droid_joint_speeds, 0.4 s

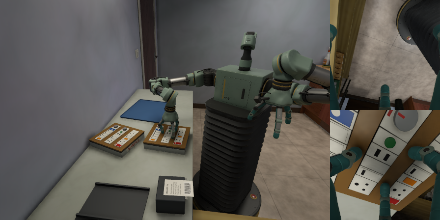R joints 78 48 -80 120 -136 116 91, 423 -217 63, 0 0 -100, -52 85 0, 77, tips 0 -46 147, 41 23 146, -40 23 146. L joints 117 58 -82 121 -113 138 -74, 356 279 295, 0 0 -100, 0 -100 0, 142, tips 0 82 147, 71 -41 147, -71 -41 147. Torso joints 327. Base. Camera 1091 441 658, -62 -65 -43, -72 69 -1

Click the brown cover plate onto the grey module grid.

[-0.12, 0.00, -0.02, -0.04, -0.06, -0.11, 0.01, 0.45, 0.000, 0.000, 0.000, 0.000, 0.000, 0.000, -0.002, 0.001, 0.000, -0.01, -0.02, -0.02, -0.03, -0.01, 0.00, -0.01, 0.00, 0.000, 0.000, 0.000, 0.000, 0.000, 0.000, 0.000, 0.000, 0.000, -0.001, 0.000, 0.000, 0.000]
